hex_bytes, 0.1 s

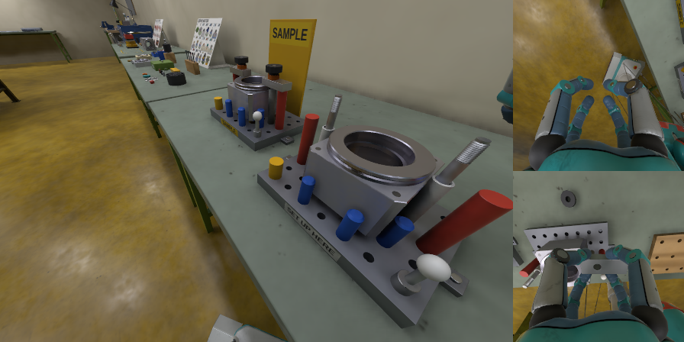R 231 50 122, 0 100 1, -26 1 -97, 34, tips 0 -23 123, 23 0 123, 0 25 122, -24 0 123. L -349 -77 278, 0 100 1, 72 0 70, 24, tips 0 19 123, 19 0 123, 0 -19 123, -19 0 124. Base. Camera 1032, 0 66 75, 100 0 0

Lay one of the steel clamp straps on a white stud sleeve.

72886F79B7F68047B5D8B80080080080080080080080080080D800800800800800800800800CDC800800800800800800800800800800800800800800800
